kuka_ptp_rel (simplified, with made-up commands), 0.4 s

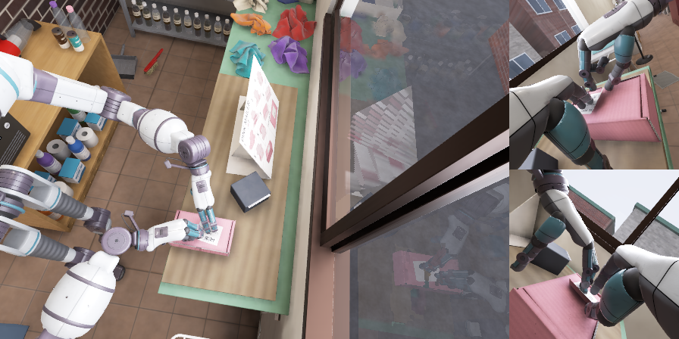R joints 49 40 -77 122 156 61 -107, 598 12 928, 57 11 -81, 75 32 58, 6, tips 22 38 153, 24 76 155, 9 53 92. L joints 26 32 -21 108 64 -64 -34, 607 107 898, 13 -21 -97, -47 85 -25, 119, tips 22 14 152, 30 -130 153, 6 -132 154. Torso joints 551. Base. Camera 730 -200 1949, 3 44 -90, 98 16 11

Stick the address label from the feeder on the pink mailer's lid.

R: PTP_REL {A1 0.72, A2 0.68, A3 -0.27, A4 1.57, A5 3.97, A6 1.79, A7 -2.03}
R: GRIP(6.3)
R: SET_thumb({thumb_x 0.0, thumb_y 1.0, thumb_z 0.1})
R: SET_middle({middle_x 0.0, middle_y 0.7, middle_z 1.0})
L: PTP_REL {A1 -0.01, A2 0.02, A3 0.03, A4 -0.08, A5 0.09, A6 0.03, A7 -0.08}
L: GRIP(109.5)
L: SET_middle({middle_x 0.3, middle_y 1.0, middle_z -0.2})
